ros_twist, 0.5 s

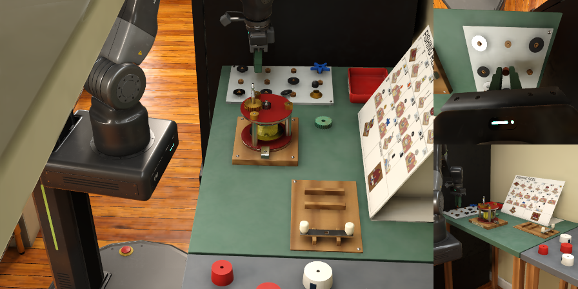R 343 341 58, 0 0 -100, -28 96 0, 15. Base. Camera 729 -1367 1041, -24 78 -58, 96 26 -4

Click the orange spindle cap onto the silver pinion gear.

twist: {linear: {x: 0.054, y: -0.181, z: 0.124}, angular: {x: 0.01, y: 0.00, z: -0.08}}
gripper: {position: 0.000}
cmd_vel: {linear: {x: 0.000, y: 0.000}, angular: {z: 0.000}}
